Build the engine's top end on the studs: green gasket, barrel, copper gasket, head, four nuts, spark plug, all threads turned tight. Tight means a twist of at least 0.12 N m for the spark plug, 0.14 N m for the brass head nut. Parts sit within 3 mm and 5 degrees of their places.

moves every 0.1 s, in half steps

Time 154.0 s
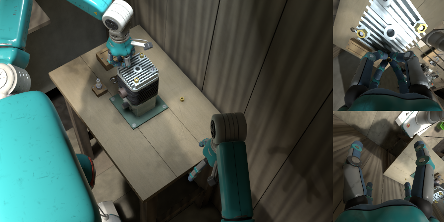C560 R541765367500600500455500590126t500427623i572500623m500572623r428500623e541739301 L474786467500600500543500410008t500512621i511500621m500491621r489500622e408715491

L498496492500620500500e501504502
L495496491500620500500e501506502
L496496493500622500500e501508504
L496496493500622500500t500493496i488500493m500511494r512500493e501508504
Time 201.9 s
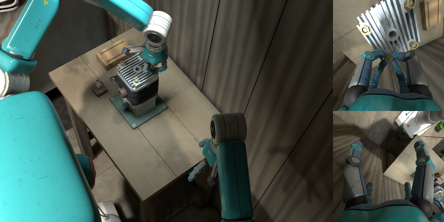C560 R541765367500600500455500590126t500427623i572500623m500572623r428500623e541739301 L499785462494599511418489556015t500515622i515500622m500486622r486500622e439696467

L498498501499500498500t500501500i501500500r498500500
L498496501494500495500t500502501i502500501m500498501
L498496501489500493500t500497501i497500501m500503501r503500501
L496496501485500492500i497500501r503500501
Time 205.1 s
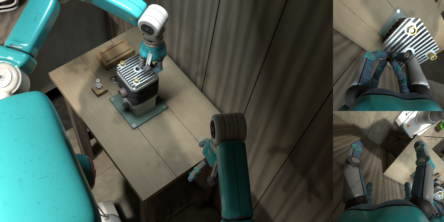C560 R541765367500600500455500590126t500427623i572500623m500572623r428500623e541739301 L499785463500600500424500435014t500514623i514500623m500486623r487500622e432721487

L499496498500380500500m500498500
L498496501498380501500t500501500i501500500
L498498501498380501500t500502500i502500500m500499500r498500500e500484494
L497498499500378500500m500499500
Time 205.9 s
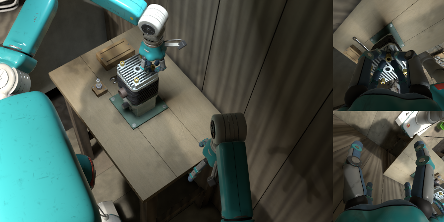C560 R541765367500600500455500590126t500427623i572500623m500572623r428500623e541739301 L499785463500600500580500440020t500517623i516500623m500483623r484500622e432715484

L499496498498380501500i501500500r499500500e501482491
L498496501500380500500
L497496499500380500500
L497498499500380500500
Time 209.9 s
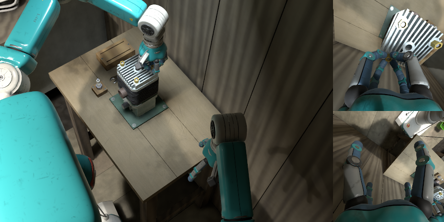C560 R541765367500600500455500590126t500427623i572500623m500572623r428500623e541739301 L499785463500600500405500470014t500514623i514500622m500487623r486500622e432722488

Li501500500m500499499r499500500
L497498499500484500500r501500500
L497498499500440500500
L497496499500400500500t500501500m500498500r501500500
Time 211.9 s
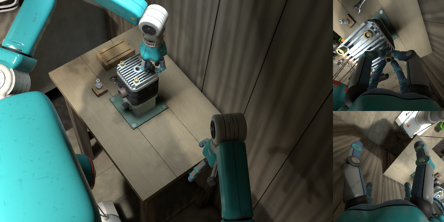C560 R541765367500600500455500590126t500427623i572500623m500572623r428500623e541739301 L499785463500600500560500580020t500517623i517500623m500483623r483500623e433708480

L497498499500380500500e505476482
L497498499500380500500
L499496498500380500500
L498496501500378500500t500496500i495500500m500505500r505500500
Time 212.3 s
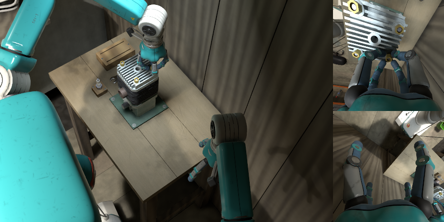C560 R541765367500600500455500590126t500427623i572500623m500572623r428500623e541739301 L499785462500600500476500597020t500517623i517500623m500483623r483500623e434703477

L498496501500378500500
L497498499500410500500t500496501i494500500m500505500r505500500
L499498498500500500500t500498500i498500499m500502499r502500499
L498498501500580500500t500497498i493500496m500506497r506500497
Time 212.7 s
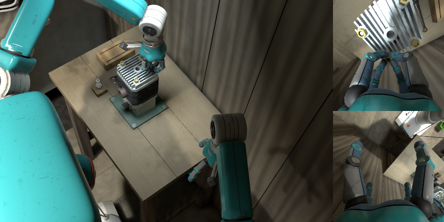C560 R541765367500600500455500590126t500427623i572500623m500572623r428500623e541739301 L499785462500600500431500572013t500513623i512500624m500487623r487500623e434701474

L498498501500614500500t500492495i486500492m500513493r513500493e495520518
L497498499500620500500t500488492i481500488m500519488r518500489
L497496499500620500500i482500489r517500490
L498496501500620500500t500489494m500518489
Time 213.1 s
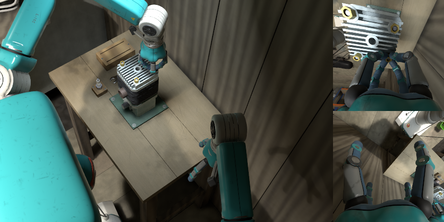C560 R541765367500600500455500590126t500427623i572500623m500572623r428500623e541739301 L499786463499600500510500599010t500512622i510500622m500489622r489500622e433706479

L497496499502622499500i483500490e498518513
L497496499501622497500
L497496499500620500500
L498496501500620500500e497518511
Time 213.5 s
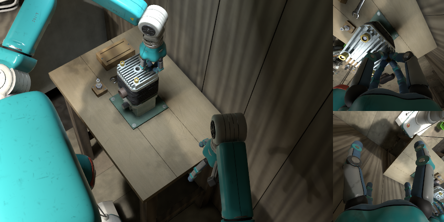C560 R541765367500600500455500590126t500427623i572500623m500572623r428500623e541739301 L499786463499600500584500554010t500512622i510500622m500489622r489500622e433710482

L497496499500620500500
L497496499502620499500
L497496499500620500500e499514509
L497496499500620500500
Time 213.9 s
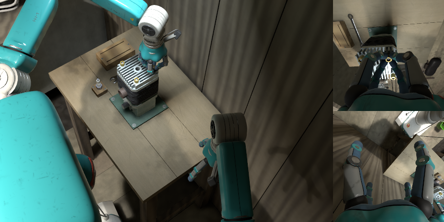C560 R541765367500600500455500590126t500427623i572500623m500572623r428500623e541739301 L499786463499600500595501468010t500512622i510500622m500489622r489500622e432714484

L497496499500620500500
L497496499500620500500e498514507
L497496499500620500500
L497496499500620500500
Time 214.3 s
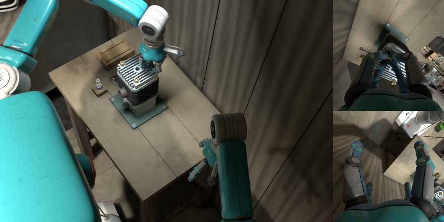C560 R541765367500600500455500590126t500427623i572500623m500572623r428500623e541739301 L499786463499600501534501406010t500512622i511500622m500489622r490500622e432717485

L497496499500622500500e498514507
L497496499500622500500
L497496499500620500500
L497496499500620500500t500493497i488500494m500512494r510500495e499510504
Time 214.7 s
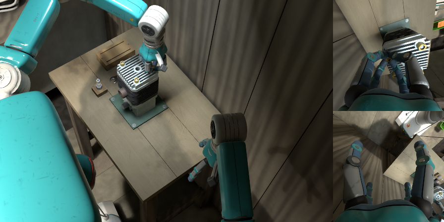C560 R541765367500600500455500590126t500427623i572500623m500572623r428500623e541739301 L499786463499600501448500415010t500512622i511500622m500489622r490500622e432721487

L497496499500620500500t500498499i497500499m500503499r503500499
L497496499500590500500t500501500i501500500m500499500r499500500
L497496499500502500500t500502500i502500500m500498500r498500500
L497498499500420500500t500503499i502500499m500498499r498500499e499488496
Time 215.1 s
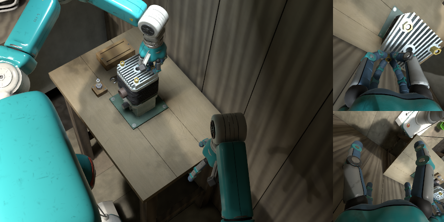C560 R541765367500600500455500590126t500427623i572500623m500572623r428500623e541739301 L499786463500600500413500451014t500514622i513500623m500487623r488500622e432722488

L497498499500386500500
L497496499500380500500t500501500
L498498501500380500500t500499500e500486494
L500496500500380500500
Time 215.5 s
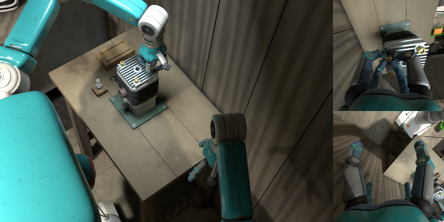C560 R541765367500600500455500590126t500427623i572500623m500572623r428500623e541739301 L499786463499600501481500402016t500515622i514500622m500486622r487500622e432719486

L499496498500380500500t500500501i502500500m500499500r498500500
L497496499500380500500m500499501r498500501e500484494
L497498499500378500500t500502501i502500501m500498501r497500501
L499498498499380498500i502500501
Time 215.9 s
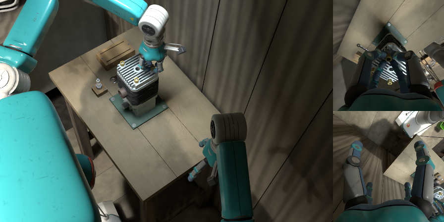C560 R541765367500600500455500590126t500427623i572500623m500572623r428500623e541739301 L499786463499600500565501424018t500515623i516500622m500484623r485500622e432716485

L497498499500380500500r498500501e501484491
L498496501500380500500t500501500m500499500
L499496498500380500500
L497496499500380500500e503482489
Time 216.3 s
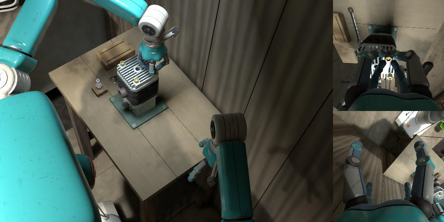C560 R541765367500600500455500590126t500427623i572500623m500572623r428500623e541739301 L499786463499600500600501503020t500517623i517500623m500483623r483500623e433713483

L497496499500380500500
L497496499500380500500
L499498498500380500500
L498498501500380500500e503478484
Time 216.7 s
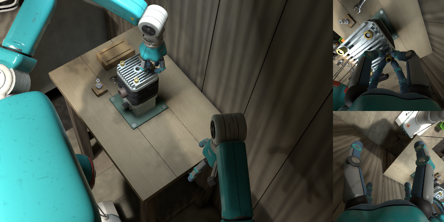C560 R541765367500600500455500590126t500427623i572500623m500572623r428500623e541739301 L499786462499600500560500580020t500517623i517500623m500483623r483500623e433709481

L498498501500380500500
L497496499500380500500
L499496498500380500500
L499498498500380500500t500496500i495500500m500504500r505500500e506474479
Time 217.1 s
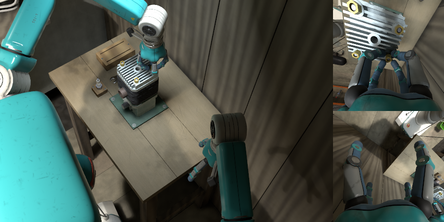C560 R541765367500600500455500590126t500427623i572500623m500572623r428500623e541739301 L499786463500600500476500597020t500517623i517500623m500483623r483500623e434704477

L497498499500378500500
L497496499500394500500t500495500i495500500m500504500r505500500
L498496501499440498500t500499500i498500499m500501500r502500499
L498496501499480498500t500495498i492500496m500507497r508500496
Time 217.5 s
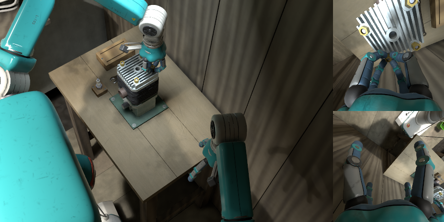C560 R541765367500600500455500590126t500427623i572500623m500572623r428500623e541739301 L499786463500600500418500558013t500513623i513500623m500486623r487500623e435700474

Lt500493496i489500494m500512494r512500494
Lt500492496i488500494m500513493r511500494
Lt500492496i488500494m500513493r512500494
Li488500493
hold
L497494499
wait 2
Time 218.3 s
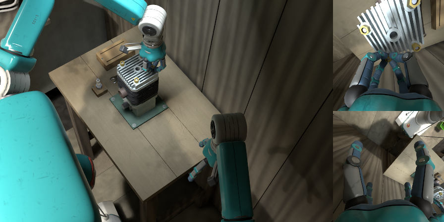C560 R541765367500600500455500590126t500427623i572500623m500572623r428500623e541739301 L499786463500600500417500556010t500511622i511500622m500488622r489500622e434700474

L497494499500546500500t500490494i485500491m500516490r515500491
L497494499502594499500t500484489i476500483m500525482r524500483
L497494499502612499500t500478484i469500475m500532474r531500474
L497494499502612499500t500476481i466500470m500535469r534500469
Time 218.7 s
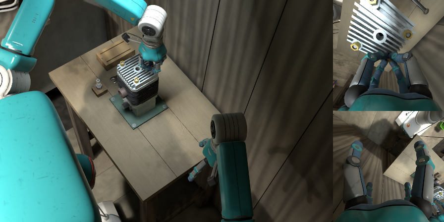C560 R541765367500600500455500590126t500427623i572500623m500572623r428500623e541739301 L499786463500600500469500595008t500510622i510500622m500489622r489500622e433703477

L497494499502612499500t500474479i464500466m500537465r537500465e497516511
L497494499502612499500r537500464
L499492496502612499500
L499492496500612500500
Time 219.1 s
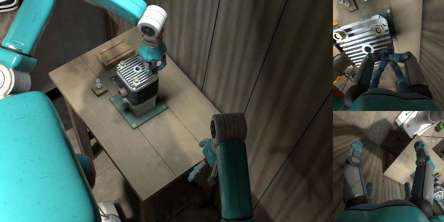C560 R541765367500600500455500590126t500427623i572500623m500572623r428500623e541739301 L499786463500600500549499587008t500510621i509500621m500489621r489500622e433707480

L497492497502612499500
L497492497502612499500e499514509
L497492497502614499500e500510506
L497492497502614499500
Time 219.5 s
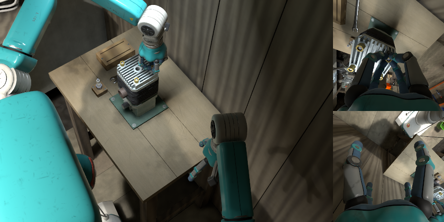C560 R541765367500600500455500590126t500427623i572500623m500572623r428500623e541739301 L499786463501600500598499521008t500510621i509500621m500489621r489500622e432711482

L497492497502612499500
L497492497500612500500
L495492497500612500500
L495492497502612499500e497508505
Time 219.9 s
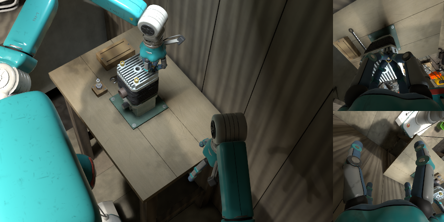C560 R541765367500600500455500590126t500427623i572500623m500572623r428500623e541739301 L499786463501600500581499442008t500510621i509500621m500489621r489500622e432715485

L495492497502612499500e499504503
L495492497502610499500
L496492499502590499500
L496492499500570500500
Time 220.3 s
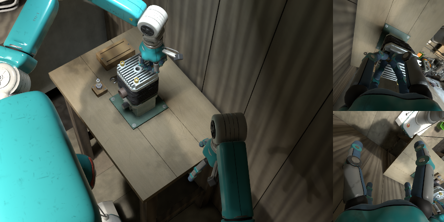C560 R541765367500600500455500590126t500427623i572500623m500572623r428500623e541739301 L499786463501600500522500402007t500510621i510500622m500489621r490500622e432717486

L496492499500560500500
L496492499500558500500
L496492499502558499500
L496492499502558499500
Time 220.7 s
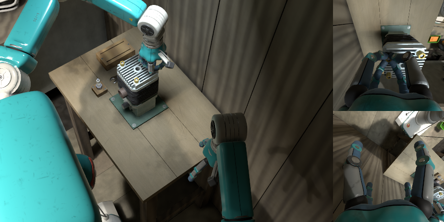C560 R541765367500600500455500590126t500427623i572500623m500572623r428500623e541739301 L499786463500600500478500402007t500510621i510500622m500489621r490500622e432720487

L496492499500558500500e500500500
L496492499500560500500e500500500
L496492499502560499500e500500500
L496492499502558499500
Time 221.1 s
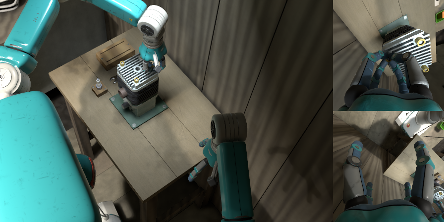C560 R541765367500600500455500590126t500427623i572500623m500572623r428500623e541739301 L499786463500600500439500421007t500510621i510500622m500489621r490500622e432720487

L497492499500558500500
L497492499500558500500
L497492499500558500500
L497492499502558499500
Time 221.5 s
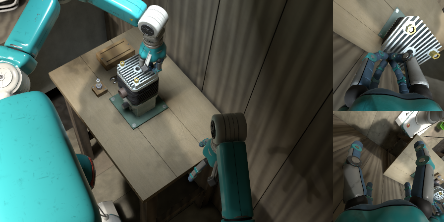C560 R541765367500600500455500590126t500427623i572500623m500572623r428500623e541739301 L499786463500600500411500454007t500510621i510500622m500489621r490500622e432722488

L497492499502558499500
L497492499500558500500
L497492499500558500500e498500501
L497492499500556500500e497494499
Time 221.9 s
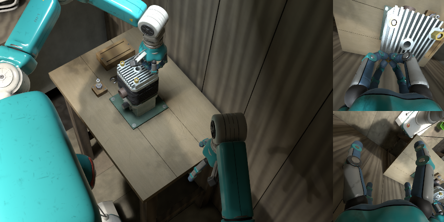C560 R541765367500600500455500590126t500427623i572500623m500572623r428500623e541739301 L499786463500600500400500495007t500510621i510500622m500489621r490500622e432724488

L497492499502536499500e498498501
L497496499500498500500
hold
hold
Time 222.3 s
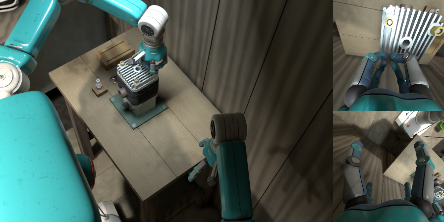C560 R541765367500600500455500590126t500427623i572500623m500572623r428500623e541739301 L499786463500600500400500499007t500510621i510500622m500489621r490500622e432724488

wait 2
L497494499t500477483i466500470m499534470r534500469
Lt500489493i482500489m500518489r518500488
L497492499t500501500i500500501m500500501r500500501
L497488499i501500500m500499500r499500500
L497472499500498500500t500501499i501500499m500499499r499500499
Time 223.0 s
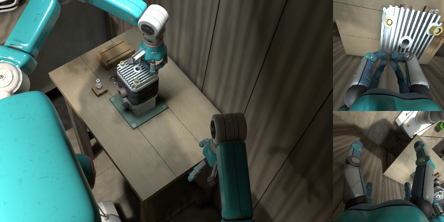C560 R541765367500600500455500590126t500427623i572500623m500572623r428500623e541739301 L499785463500600500400500499012t500512622i512500623m500487623r487500623e432723488

L497456499500490500500t500502500i502500499m500498499r498500499
L492446501500462500500t500506501i507500500m500495500r494500500
L480446504500430500500t500511502i512500501m500489501r489500501
L455464510500408500500t500510501m500490501r490500501e455470504
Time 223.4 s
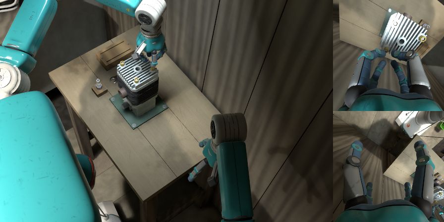C560 R541765367500600500455500590126t500427623i572500623m500572623r428500623e541739301 L496774463500600500407500463025t500519623i519500623m500481622r481500622e429719488

L430486516500398500500t500507501r492500501e432476511
L416496520500392500500i504500500e419490517
L412498522499390503500e416494514
L414498521499390503500t500501500m500499500e415496510
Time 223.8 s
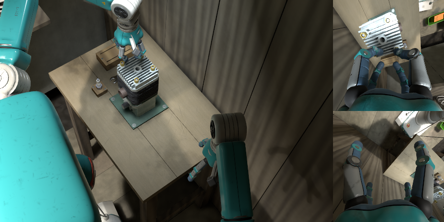C560 R541765367500600500455500590126t500427623i572500623m500572623r428500623e541739301 L479774468500600500462500407034t500524623i524500623m500476623r476500623e413715490

L416498520500390500500e414502506
L417502522500390500500e413508505
L417508522500390500500e412514501
L419524522498390501500e415520498
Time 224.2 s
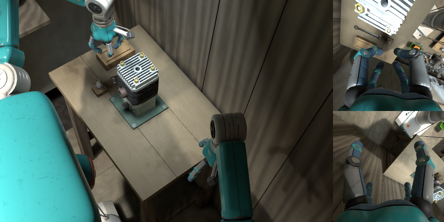C560 R541765367500600500455500590126t500427623i572500623m500572623r428500623e541739301 L461776473500600500542500409035t500525623i525500623m500476623r476500623e393717491

L424544518498394501500
L440570515501414502500
L459592511501436502500
L480602504500458500500
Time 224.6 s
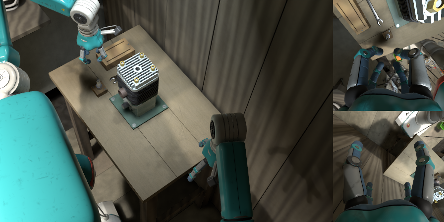C560 R541765367500600500455500590126t500427623i572500623m500572623r428500623e541739301 L449793476499600500585500448035t500525623i525500623m500476623r476500623e381722491

L494606500500476500500
L500604500500486500500
L500596500500488500500
L500574500500490500500e535514512
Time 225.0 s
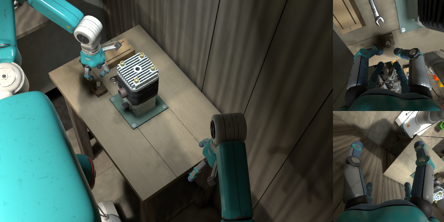C560 R541765367500600500455500590126t500427623i572500623m500572623r428500623e541739301 L449815476499600500591501458035t500525623i525500623m500476623r476500623e387727494

L497550499499494498500e523508505
L499522498
hold
hold
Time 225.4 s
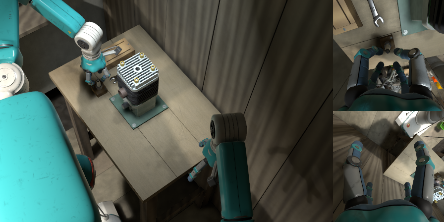C560 R541765367500600500455500590126t500427623i572500623m500572623r428500623e541739301 L449820475500600500591500459035t500525623i525500623m500476623r476500623e390728495

L498498501
L498500501500496500500
L500506500501482502500
L503514501501470502500
L503524503502470499500
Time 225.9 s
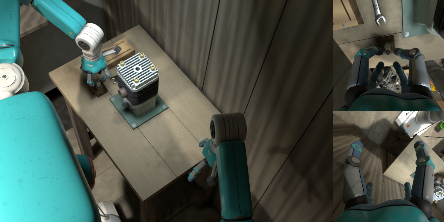C560 R541765367500600500455500590126t500427623i572500623m500572623r428500623e541739301 L449822476499600500596501470035t500525623i525500623m500476623r476500623e392729495

L501534502502474499500
L498542501500486500500
L498544501t500496500i496500500m500504500r504500500
L500542500t500491500i492500500m500508500r508500500
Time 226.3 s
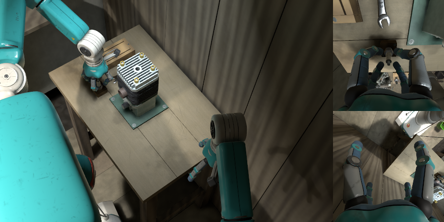C560 R541765367500600500455500590126t500427623i572500623m500572623r428500623e541739301 L450830476499600500598501482034t500524623i524500623m500476623r476500623e397732497

L499536498t500496499i495500498m500505498r506500498
L497520499t500498500i498500500m500502500r503500500
Lt500496500i496500500m500504500r505500500
Lt500496501i498500501m500502501r503500501
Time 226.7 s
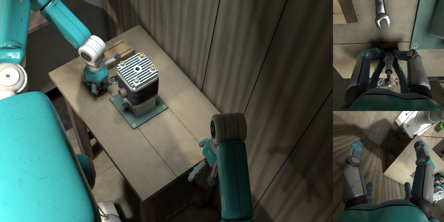C560 R541765367500600500455500590126t500427623i572500623m500572623r428500623e541739301 L450836476499600500598501482024t500518623i519500623m500481623r482500623e399735497

Lt500496500i496500500m500504500r504500500
Lt500498499i498500499m500502499r503500499
Lt500494496i491500496m500508496r509500495
Lt500490495i486500493m500514493r515500492
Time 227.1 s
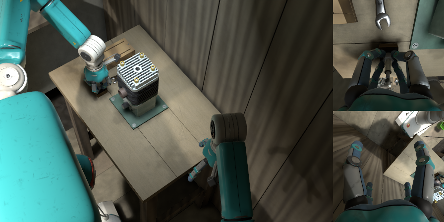C560 R541765367500600500455500590126t500427623i572500623m500572623r428500623e541739301 L450836476499600500598501482018t500515623i517500623m500484622r485500623e399735497

Lt500489494i484500492m500514492r515500491
L500498500t500490495i485500492r514500492
Lm500513493r514500493
L500498500
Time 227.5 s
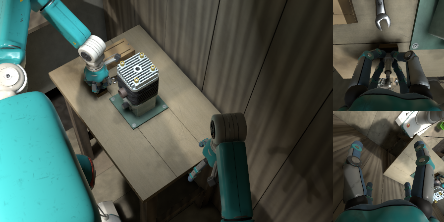C560 R541765367500600500455500590126t500427623i572500623m500572623r428500623e541739301 L450836476499600500598501482017t500515622i516500622m500485622r486500622e399735497

hold
hold
L497478499500498500500
L497456499500494500500
